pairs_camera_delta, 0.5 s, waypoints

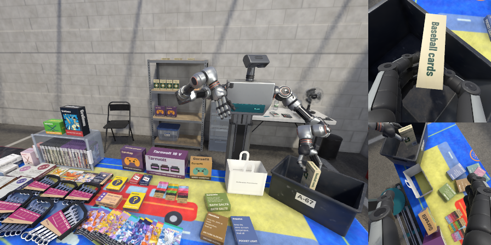R 250 -62 959, 50 87 -1, -53 29 -80, 126, tips 0 -76 145, 23 74 147, 0 74 147, -23 74 147. L 714 273 992, -12 94 -33, -98 -7 16, 23, tips 0 21 145, 23 -19 146, 0 -20 147, -23 -20 147. Base. Camera 1525, 1 -94 -35

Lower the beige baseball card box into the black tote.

R: position x=+0 y=+0 z=+0 thumb thumb_x=+0 thumb_y=+1 thumb_z=+0 index index_x=+0 index_y=+0 index_z=+0 | L: position x=+0 y=+77 z=+29 rotation rx=-0.1 ry=+0.2 rz=-0.1 grip=-15 thumb thumb_x=+0 thumb_y=-11 thumb_z=-4 index index_x=+0 index_y=+7 index_z=-2 middle middle_x=+0 middle_y=+7 middle_z=-2 ring ring_x=+0 ring_y=+7 ring_z=-2 | base forward=+0 left=+0 turn_left=+0.0
